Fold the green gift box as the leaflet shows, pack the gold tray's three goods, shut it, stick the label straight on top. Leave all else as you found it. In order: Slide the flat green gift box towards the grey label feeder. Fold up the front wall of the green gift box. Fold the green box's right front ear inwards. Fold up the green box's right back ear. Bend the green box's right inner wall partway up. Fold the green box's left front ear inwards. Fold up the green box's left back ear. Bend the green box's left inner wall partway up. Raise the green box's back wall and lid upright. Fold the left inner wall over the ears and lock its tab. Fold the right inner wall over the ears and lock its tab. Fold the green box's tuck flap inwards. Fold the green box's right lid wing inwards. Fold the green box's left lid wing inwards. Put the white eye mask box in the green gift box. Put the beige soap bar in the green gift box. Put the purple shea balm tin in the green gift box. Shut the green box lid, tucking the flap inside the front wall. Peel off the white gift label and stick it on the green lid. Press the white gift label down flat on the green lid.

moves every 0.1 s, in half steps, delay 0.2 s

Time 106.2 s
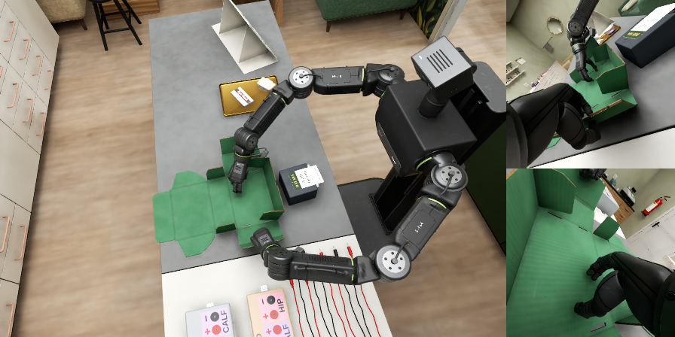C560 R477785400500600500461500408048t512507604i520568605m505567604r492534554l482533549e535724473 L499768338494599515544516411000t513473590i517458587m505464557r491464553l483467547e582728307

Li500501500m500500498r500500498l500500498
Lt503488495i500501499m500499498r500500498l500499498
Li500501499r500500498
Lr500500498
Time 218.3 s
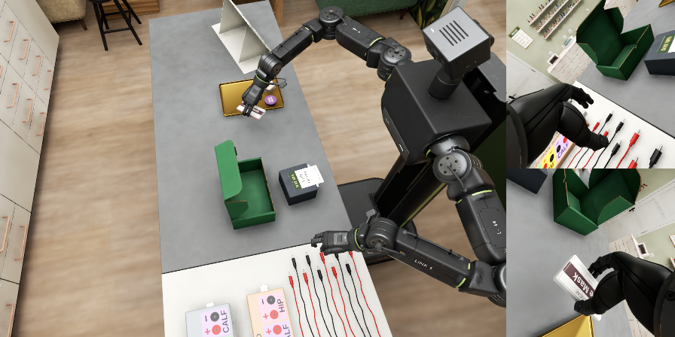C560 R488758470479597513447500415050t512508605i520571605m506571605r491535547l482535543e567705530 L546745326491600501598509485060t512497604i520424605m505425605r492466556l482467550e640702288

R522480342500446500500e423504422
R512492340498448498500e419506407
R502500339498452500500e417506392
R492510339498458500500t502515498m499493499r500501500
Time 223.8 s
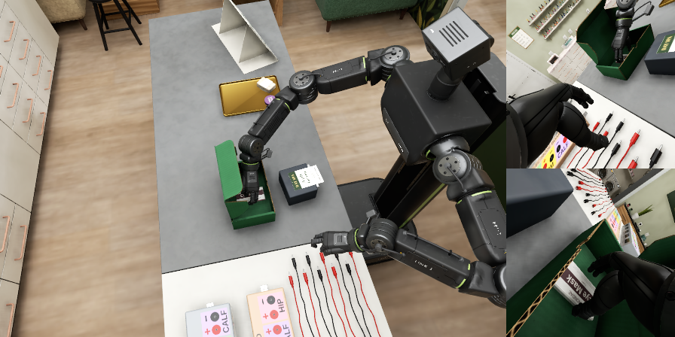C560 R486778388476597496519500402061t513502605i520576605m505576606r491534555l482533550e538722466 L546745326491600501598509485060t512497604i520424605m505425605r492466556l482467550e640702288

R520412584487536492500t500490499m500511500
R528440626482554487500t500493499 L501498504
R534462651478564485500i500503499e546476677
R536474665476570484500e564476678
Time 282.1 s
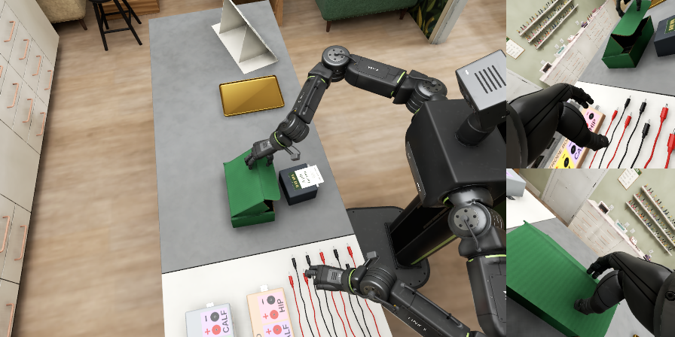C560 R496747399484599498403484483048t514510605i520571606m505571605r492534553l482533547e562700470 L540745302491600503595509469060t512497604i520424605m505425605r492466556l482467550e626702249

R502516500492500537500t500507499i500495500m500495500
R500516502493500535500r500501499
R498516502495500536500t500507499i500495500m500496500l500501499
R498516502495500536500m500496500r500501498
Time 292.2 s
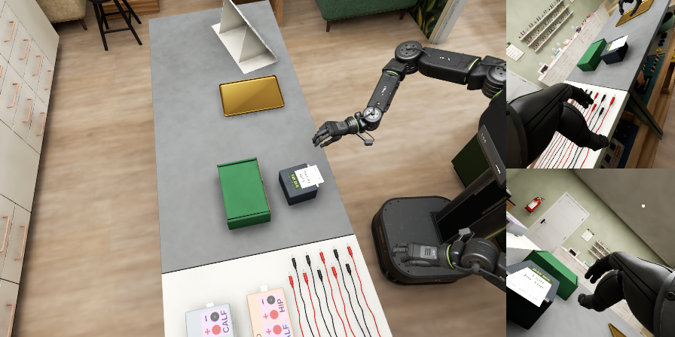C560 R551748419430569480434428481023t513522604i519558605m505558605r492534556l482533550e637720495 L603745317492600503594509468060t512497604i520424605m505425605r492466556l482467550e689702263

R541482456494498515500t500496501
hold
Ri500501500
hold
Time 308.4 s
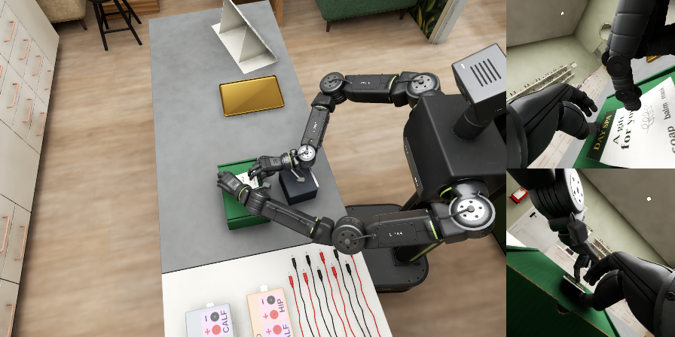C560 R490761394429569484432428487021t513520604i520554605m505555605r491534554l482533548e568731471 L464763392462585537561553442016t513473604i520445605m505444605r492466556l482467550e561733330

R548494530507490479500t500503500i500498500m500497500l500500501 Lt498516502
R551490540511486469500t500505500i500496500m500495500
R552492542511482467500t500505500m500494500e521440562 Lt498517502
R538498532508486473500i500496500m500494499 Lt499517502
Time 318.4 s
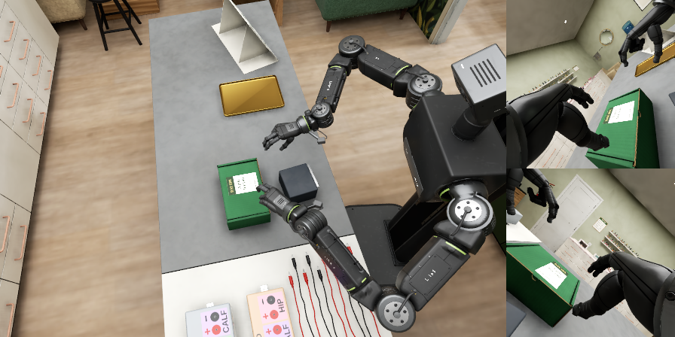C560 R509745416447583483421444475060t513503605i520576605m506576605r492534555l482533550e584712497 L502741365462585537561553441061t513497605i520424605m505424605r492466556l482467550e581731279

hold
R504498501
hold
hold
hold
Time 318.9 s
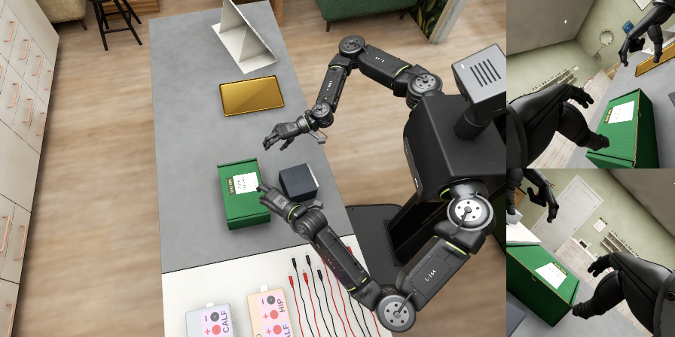C560 R509745416447583483421444475060t513503605i520576605m506576605r492534556l482533550e584712497 L502741365462585537561553441061t513497605i520424605m505424605r492466556l482467550e581731279

hold
hold
hold
hold
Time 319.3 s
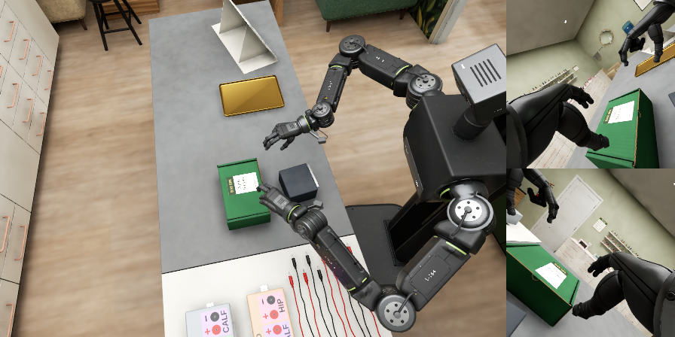C560 R509745416447583483421444475060t513503605i520576605m506576605r492534556l482533550e585712497 L502741365462585537561553441061t513497605i520424605m505424605r492466556l482467550e581731279

hold
hold
hold
hold
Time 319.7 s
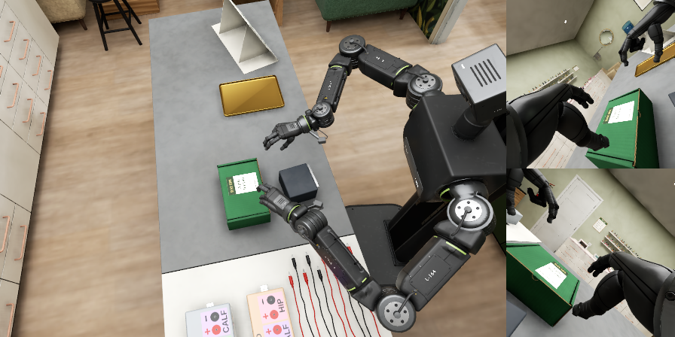C560 R509745416447583483421444475060t513503605i520576605m506576605r492534556l482533550e585712497 L502741365462585537561553441061t513497605i520424605m505424605r492466556l482467550e581731279

done
